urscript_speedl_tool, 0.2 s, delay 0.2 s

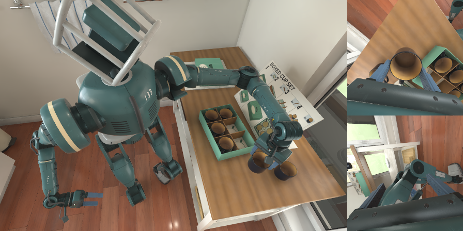R -404 1008 228, 86 50 11, -48 86 -13, 110. L 363 676 306, -1 100 -1, -63 0 77, 74. Base. Camera 1616, 0 78 62, 100 0 0

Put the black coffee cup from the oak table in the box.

speedl(in_tool([0.000, 0.000, 0.000, 0.00, 0.00, 0.00]), a=5) # right
rq_move(0) # right
speedl(in_tool([-0.141, 0.168, 0.026, 0.02, 0.00, -0.58]), a=5) # left
rq_move(116) # left
set_base([0.000, 0.000, 0.00])
